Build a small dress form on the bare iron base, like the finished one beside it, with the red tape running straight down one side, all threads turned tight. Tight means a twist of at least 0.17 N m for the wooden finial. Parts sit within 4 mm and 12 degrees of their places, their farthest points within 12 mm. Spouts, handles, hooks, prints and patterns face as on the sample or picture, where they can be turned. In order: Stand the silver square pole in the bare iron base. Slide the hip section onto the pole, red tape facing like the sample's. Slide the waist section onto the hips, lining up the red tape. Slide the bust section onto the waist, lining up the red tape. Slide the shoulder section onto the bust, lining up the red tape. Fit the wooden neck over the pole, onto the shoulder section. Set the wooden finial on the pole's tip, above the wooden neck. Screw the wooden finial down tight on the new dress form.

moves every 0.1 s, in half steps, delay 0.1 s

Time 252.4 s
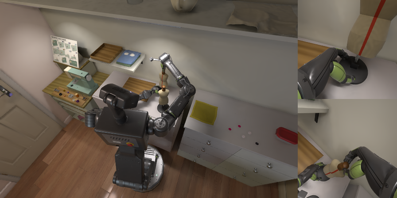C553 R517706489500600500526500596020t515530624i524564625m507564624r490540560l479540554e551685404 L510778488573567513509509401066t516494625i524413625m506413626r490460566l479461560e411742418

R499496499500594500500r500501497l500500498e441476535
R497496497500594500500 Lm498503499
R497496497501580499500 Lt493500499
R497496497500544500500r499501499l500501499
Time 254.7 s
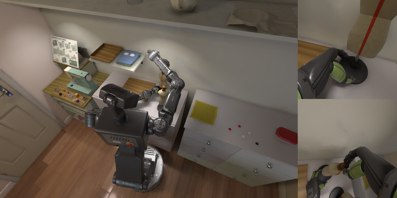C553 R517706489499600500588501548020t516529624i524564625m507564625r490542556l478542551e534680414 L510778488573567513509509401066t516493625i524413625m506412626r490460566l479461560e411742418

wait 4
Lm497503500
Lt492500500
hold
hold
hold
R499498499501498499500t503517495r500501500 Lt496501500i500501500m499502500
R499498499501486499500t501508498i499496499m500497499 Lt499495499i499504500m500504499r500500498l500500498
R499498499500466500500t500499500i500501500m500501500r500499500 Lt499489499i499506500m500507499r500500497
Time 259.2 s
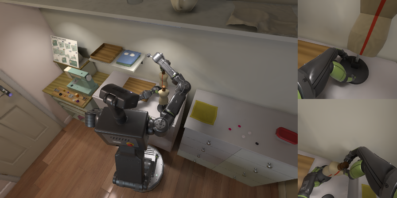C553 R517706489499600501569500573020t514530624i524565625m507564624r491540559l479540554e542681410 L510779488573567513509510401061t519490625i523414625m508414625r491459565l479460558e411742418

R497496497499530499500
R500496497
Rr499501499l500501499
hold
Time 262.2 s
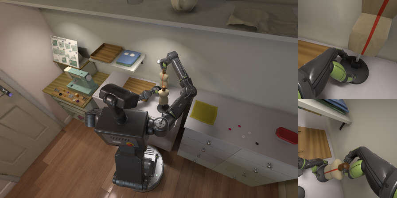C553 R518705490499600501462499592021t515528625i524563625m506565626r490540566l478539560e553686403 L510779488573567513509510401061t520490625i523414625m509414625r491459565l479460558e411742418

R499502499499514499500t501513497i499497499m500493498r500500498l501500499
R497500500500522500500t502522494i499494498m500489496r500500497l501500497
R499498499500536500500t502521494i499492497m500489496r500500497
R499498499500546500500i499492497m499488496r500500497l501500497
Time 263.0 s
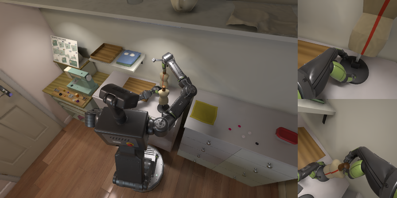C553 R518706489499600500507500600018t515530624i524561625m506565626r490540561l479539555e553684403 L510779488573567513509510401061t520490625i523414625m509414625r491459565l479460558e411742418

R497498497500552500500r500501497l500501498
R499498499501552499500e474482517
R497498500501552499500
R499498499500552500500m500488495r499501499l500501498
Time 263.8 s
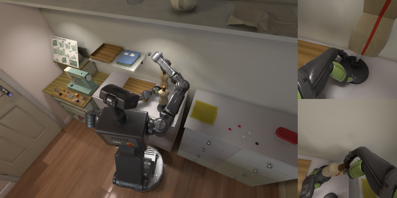C553 R518706489499600500575500566018t515530624i524561624m506565626r490542557l478541551e540680411 L510779488573567513509510401061t520490625i523414625m509414625r491459565l479460558e411743419

R499496499500530500500
Rt503521493m499487495r500501499
Rt503523492i498492497m499486494
Rt504526490i498490496m499484493
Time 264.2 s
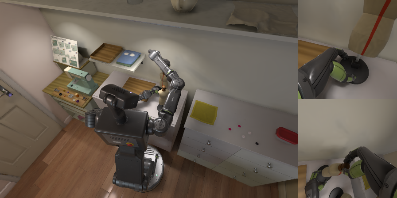C553 R518706489499600500588501548018t514530624i524561624m506565626r490543556l478541551e534679414 L510779488573567513509510401061t520490625i523414625m509414625r491459565l479460558e411743419

R499502499500498500500t503521493i499492497m500488495 L491524498
R499502499500486500500t501507498i500497499m500496498
R499502499500468500500t500499500i500501500m500501500
R499502501500438500500t499497500i500503500m500503500 L493524499
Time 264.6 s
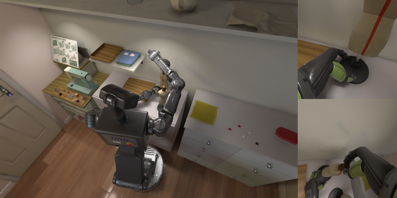C553 R518706489500600500586500551019t515530624i524561624m506565626r490543556l478541551e535679413 L510779488574566513509510401061t521489625i523414625m509414625r491459565l479460558e411743418

R500502503499410501500t499496500i500505500m500504500
R500502503499398501500i500504500
R500498503501402501500i500502500m500502500e555518464
R499498501501436501500t500499500i500501500r500498502l500499502
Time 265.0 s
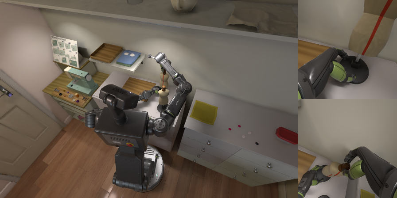C553 R518706489500600499543501590027t515526624i524566624m506569626r490543556l478541551e547683407 L510779488574566513509510401061t521489625i523414625m509414624r491459565l479460558e411743418

Ri500502501r500498504
Rm500499500l501498505
Rr500499506l501499503
Ri500501500
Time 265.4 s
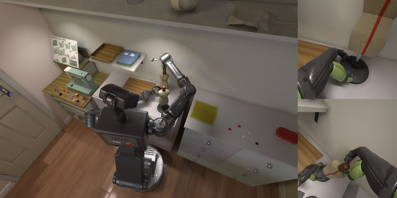C553 R518706490500600500516500599029t514525624i524568625m506570626r490541560l478540555e551684404 L510779488574566513509510401061t521490625i523414625m509414624r491459565l479460558e411742418

Rr500500504l500500502
R500496500r500500502
R500496500r500500502l500500502
Rl500500502
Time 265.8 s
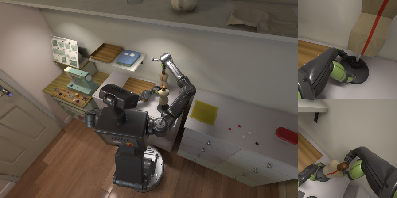C553 R518706490499600500517500599029t514525624i524569625m506569626r490540564l478539557e551684404 L510779488574566513509510401061t521490625i523414625m509414624r491459565l479460558e411742418

R499498499r500500501
hold
Rl501500501
R499494499t501504500i500495500m500494499 L493518499
R496494499
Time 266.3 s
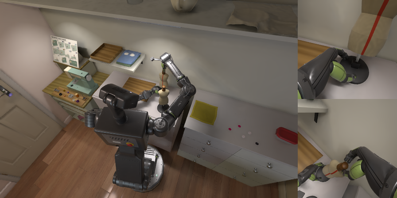C553 R518706490499600500517500599029t514525624i524569625m506569626r490540566l479539559e552684404 L510779488573567513509510401061t521490625i523414625m509414624r491459565l479460558e411742418

R494496497t500504500i500495500m500495500
R494498497500502500500t500499500i499500500m500496500
R499498499500510500500t500504499i499497499m500499499
R499498499500520500500t502516496i499492498m500495498r500500498l500500498
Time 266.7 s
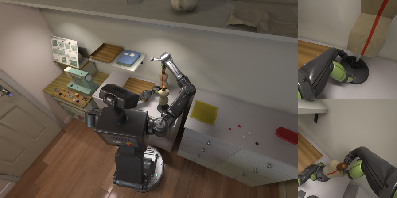C553 R518705489499600500518500598022t515527624i524565626m506562625r490540566l479539560e551684404 L510779488573567513509510401061t520490625i523414625m509414624r491459565l479460558e411742418

R497498500501530499500t502521494i499490497m500493497r500500497
R497498500501542499500l501500497
R497498500500550500500i498488496m499491496r500500497
R499496499500552500500t504518494r500500497l501500498
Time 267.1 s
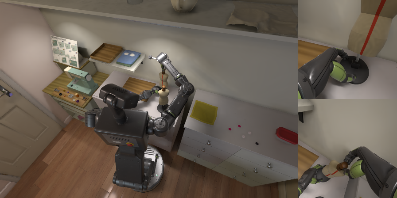C553 R518705489499600501543500590018t513530624i524564625m506562625r490540563l479539557e549683406 L510779488573567513509510401061t520490625i523414625m509414624r491459565l479460558e411742418

R497496497499552499500t506520494m499490496r500500497l500500498
R499496499499554499500t507523492i498487496r500500497l500500498
R497496500500554500500t507526491i498486496m500489495l500500498e454482523
R497496500501552499500t507527490m500488495r500501497l500501498
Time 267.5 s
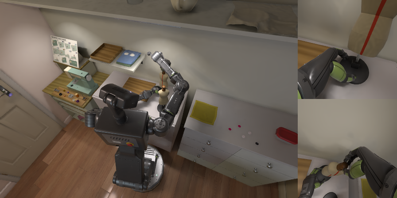C553 R518705489499600500574501567017t512530624i524564625m505561625r491540560l479539554e541681411 L510779488573567513509510401061t520490625i523414625m509414624r491459565l479460558e411742418

R499496499501540499500i497485495l500501498
R499496499500520500500t508527490
Rr499501499l500501499
hold
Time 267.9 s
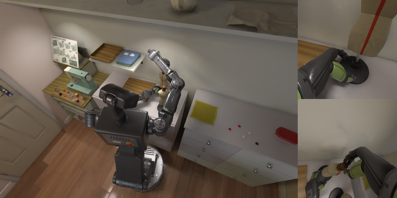C553 R518705489499600500588500548017t512530624i524563625m506561625r491541557l479540552e534679414 L510779488573567513509510401061t520490625i523414625m509414624r491459565l479460558e411742418

hold
Rt509527489r500501499l500501499
R499498499
R499500499
hold
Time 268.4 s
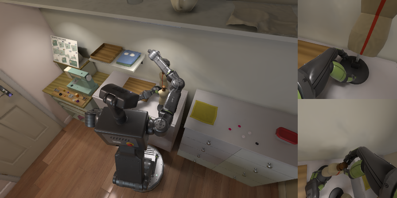C553 R518705489499600500588500548017t513530624i524563625m506561625r490542556l478542551e534679414 L510779488573567513509510401061t520490625i523414625m509414624r491459565l479460558e411742418

hold
R499500501500490500500t505514496i498492498m500494498
R497500500500474500500t499500500i500499500m500499500
R499502499499448501500t500498500i500502500m500502500
R500502500499428501500t500496500i500504500m500505500
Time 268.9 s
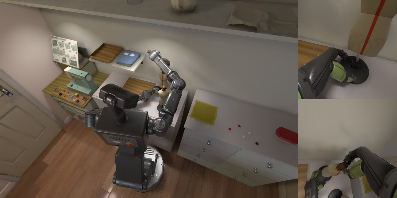C553 R517705489500600501583500556019t513529624i524564626m506561625r490542556l478542551e536679413 L510779488573567513509510401061t520490625i523414625m509414625r491459565l479460558e411742418

R501502499500418500500t501496500i500506500m500508500r500499502l500499501
R499502499500414500500t501496500r500498506l501497503e555514466
R497500500499414501500t501498500i500501499r500500505l500499504
R497500500500420500500t501500500r500500503l500499503
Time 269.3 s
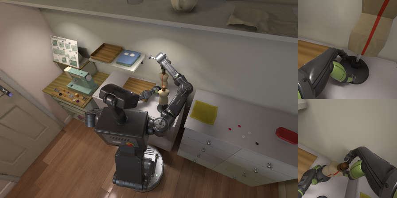C553 R518706489500600500538500592030t514525624i524570626m506568625r490541558l478541552e549683406 L510779488573567513509510401061t520490625i523414625m509414625r491459565l479460558e411742418

R499500501501450501500i499499500r500500502l501499505
R500498500501482501500r500500502l501499504 L491520498
Rr500500502l501500504
Rr500500502l500500502
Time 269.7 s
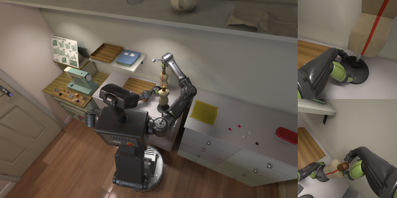C553 R518706489499600500501500600030t514524624i524569625m506569625r490541563l479539558e553685403 L510779488573567513509510401061t520490625i523414625m509414625r491459565l479460558e411742418

Rr500500502
hold
Rr500499501
R496500499r500499501
hold
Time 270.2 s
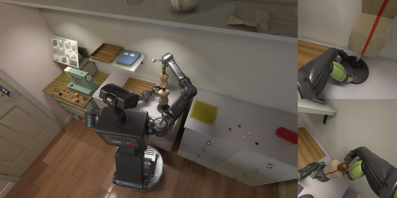C553 R518706489499600500501500600030t514524624i523569626m506569625r490540566l479539560e553686403 L510779488573567513509510401061t520490625i523414625m509414625r491459565l479460558e411742418

hold
hold
R497498497t501510500i500495500m500490500
R497496494
Rt500504500i500494500m500495500
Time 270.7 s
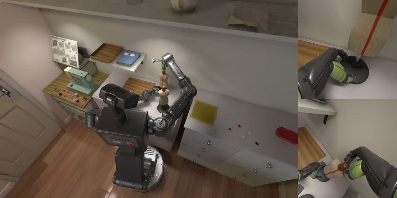C553 R517706489499600500501500600023t515528625i523567626m506565626r490540566l479539560e553686403 L510779488573567513509510401061t520490625i523414625m509414625r491459565l479460558e411742418

Ri500499499
R497498500t501515496i499493498m500492497r500500499l500500499
Rt503529489i498488496m500487494r500500497l501500497
Rt504537483i498483494m499482491
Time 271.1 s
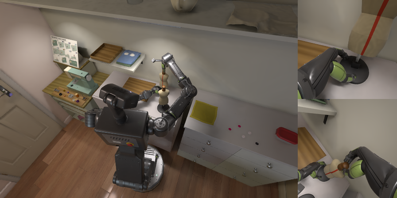C553 R517706489499600500501500600020t515529625i524564625m506564626r490540565l479539559e553686403 L510779488573567513509510401061t520490625i523414625m509414625r491459565l479460558e411742418

Rt503532486i498485495m499484492r500500497l501501497
Rt502524491i498488496m500487494r500500497l501500497
Rr500500497l500500498
R499496499r500500497l500500498
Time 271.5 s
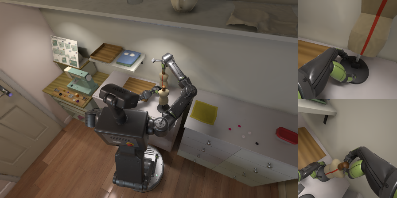C553 R517706489499600500501500600019t515530624i524564625m506564626r490540561l479539555e553686403 L510779488573567513509510401061t520490625i523414625m509414625r491459565l479460558e411742418

Rr500501497l500500498
R497494500
Rr500501498l500501498
hold
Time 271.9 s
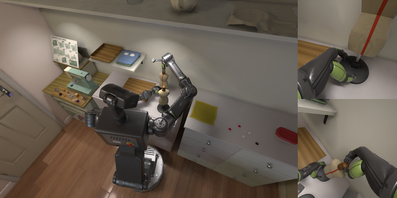C553 R517706489499600500501500600019t515530624i524564625m507564626r491541558l479539553e553685403 L510779488573567513509510401061t520490625i523414625m509414625r491459565l479460558e411742418

hold
R499498499500508500500r499501499l500501499
R499498499500516500500
R496496499500526500500t502526490m499486494r499502499l500501499
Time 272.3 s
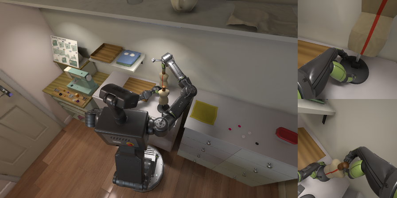C553 R517706489499600500505500600019t515530624i524564625m507564626r490541556l478541551e553685403 L510779488573567513509510401061t520490625i523414625m509414625r491459565l479460558e411742418

R496496499499534499500t503529488i498486495m499484493
R496498499499538499500t503526490i498488496m499486494
R496500499500538500500t505526490
R499498499501538499500t506529488i498487495m499484492
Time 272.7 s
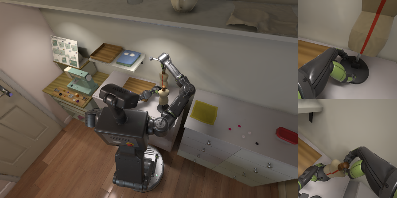C553 R517705489499600500533500594019t512530624i524563625m506565626r490543556l478542551e550684405 L510779488573567513509510401061t520490625i523414625m509414625r491459565l479460558e411742418

R499498499499538499500t507532486i498485495m499482491e479486514
R499498499499538499500t508534485i497484495m499481491
R497498497500538500500
R499498499500538500500
